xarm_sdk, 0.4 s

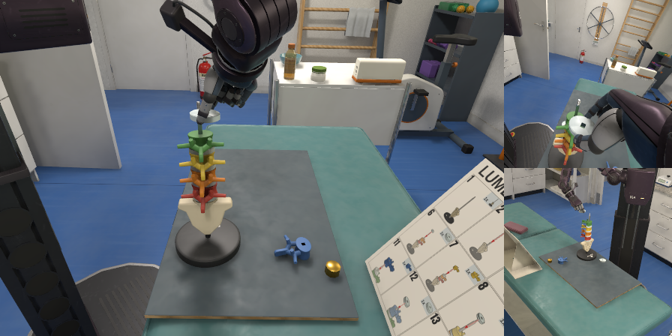R 173 -349 343, -26 37 -89, 80 60 2, 17, tips 13 19 104, 13 60 106, 5 38 53, -8 36 47, -18 35 43. Base. Camera -80 -731 525, 57 63 -53, 75 -67 2
arm.set_servo_cartesian([173.2, -349.3, 342.8, 178.7, -26.9, 127.4])
arm.set_gripper_position(183)
arm.move_thumb(13.3, 19.0, 104.2)
arm.move_index(12.8, 60.4, 105.5)
arm.move_middle(5.3, 37.7, 52.8)
arm.move_ring(-8.1, 35.5, 47.3)
arm.move_little(-18.1, 34.6, 43.1)
base.move(0.0, 0.0, 0.0)

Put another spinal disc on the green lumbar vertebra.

arm.set_servo_cartesian([198.8, -298.0, 362.5, 179.9, -27.9, 140.0])
arm.set_gripper_position(29)
arm.move_thumb(13.3, 32.0, 101.2)
arm.move_index(13.8, 47.4, 102.5)
arm.move_middle(5.3, 37.7, 52.7)
arm.move_ring(-9.1, 36.5, 46.3)
arm.move_little(-17.6, 33.9, 43.8)
